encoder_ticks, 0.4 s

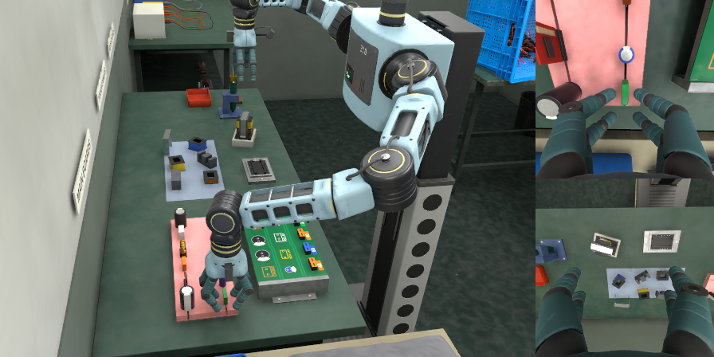R joints 116 85 -104 128 -81 98 133, 360 -322 277, 0 0 -100, 0 100 0, 112, tips 19 -66 131, 19 66 131, -19 66 131, -19 -66 131. L joints 59 59 -77 77 -102 73 -161, 502 392 42, 0 0 -100, -100 -1 0, 22, tips 19 19 131, 19 -19 131, -19 -19 131, -19 19 131. Torso joints 746. Base. Camera 596 1181 826, -18 -83 -52, -98 19 4
3371,3014,865,3499,1130,3165,3562,112,19,-66,131,19,66,131,-19,66,131,-19,-66,131,2722,2719,1174,2927,882,2881,214,22,19,19,131,19,-19,131,-19,-19,131,-19,19,131,746,0,0,2048

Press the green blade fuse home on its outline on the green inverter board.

3371,3014,865,3499,1130,3165,3562,112,19,-66,131,19,66,131,-19,66,131,-19,-66,131,2718,2717,1172,2922,881,2875,212,10,19,12,131,19,-13,131,-19,-13,131,-19,13,131,746,0,0,2048
